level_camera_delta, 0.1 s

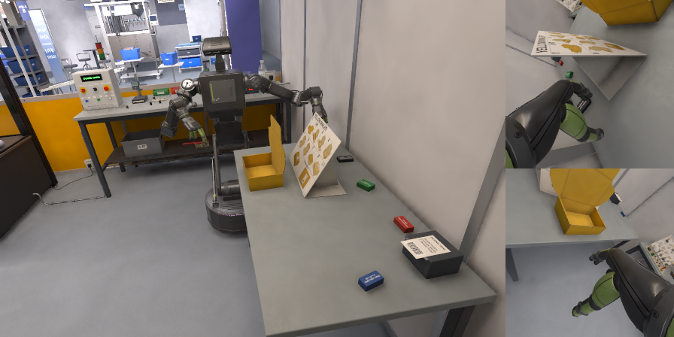R -348 582 1459, 0 100 1, 77 1 -64, 96, tips 15 -12 123, 24 106 124, 6 106 126, -10 40 66, -21 39 60. L 344 616 1573, 23 97 -4, 14 0 99, 71, tips 15 -4 124, 23 -89 126, 6 -90 125, -10 -40 66, -22 -39 59. Base. Camera 1530, -4 47 88, 100 8 0

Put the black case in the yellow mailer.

R500500500500500500500t500500500i500500500m499500500r500500501l500500500 L538517468499494495499t500500500i500500500m500501500r500500499l500500500 B500500500
